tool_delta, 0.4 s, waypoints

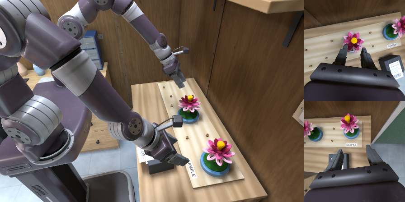R 58 460 312, 60 78 21, 33 0 -95, 69. L 123 461 699, 49 86 -13, -26 0 -97, 42. Base. Camera 699, -3 63 77, 100 5 0

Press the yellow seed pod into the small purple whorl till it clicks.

R500500500500500500500 L497500476501499499500 B500500500
